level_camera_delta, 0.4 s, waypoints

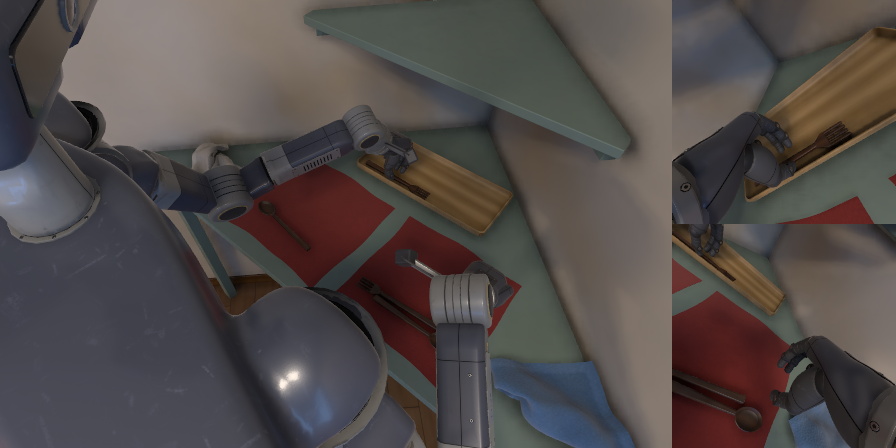R 198 684 321, 0 100 0, 66 0 75, 35, tips 14 22 125, 24 72 125, 6 71 126, -10 40 66, -21 40 59. L 112 752 705, 0 100 0, -66 0 -75, 20, tips 15 -29 124, 23 -64 126, 6 -64 125, -10 -40 66, -21 -39 59. Base. Camera 776, -4 81 59, 100 5 0

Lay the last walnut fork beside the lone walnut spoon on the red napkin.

R500500500500500500501t500500500i500500500m500500500r500500499l500500500 L502502503500500500499t500500500i500500500m500500500r500500500l500500500 B500500500
